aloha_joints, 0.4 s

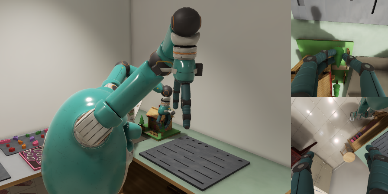R joints 143 16 84 86 49 115 3, 307 -437 525, 0 0 -100, 0 100 0, 126, tips 0 -75 146, 12 74 147, -12 74 147. L joints 52 107 -67 102 -81 67 -131, 323 556 83, -9 6 -99, -77 -64 3, 14, tips 0 14 146, 12 -16 145, -12 -17 146. Torso joints 474. Base. Camera 200 -1184 789, 1 96 -28, 100 -1 0
[0.910, 1.861, -1.177, 1.776, -1.405, 1.168, -2.281, 0.11, 0.000, 0.014, 0.146, 0.012, -0.016, 0.145, -0.012, -0.017, 0.146, 2.493, 0.279, 1.467, 1.498, 0.849, 2.006, 0.061, 1.00, 0.000, -0.075, 0.146, 0.012, 0.074, 0.147, -0.012, 0.074, 0.147, 0.474, 0.000, 0.000, 0.000]

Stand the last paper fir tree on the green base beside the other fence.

[0.900, 1.848, -1.183, 1.771, -1.415, 1.153, -2.278, 0.08, 0.000, 0.012, 0.144, 0.012, -0.016, 0.145, -0.012, -0.014, 0.145, 2.493, 0.278, 1.467, 1.498, 0.849, 2.006, 0.061, 1.00, 0.000, -0.075, 0.146, 0.012, 0.074, 0.147, -0.012, 0.074, 0.147, 0.474, 0.000, 0.000, 0.000]
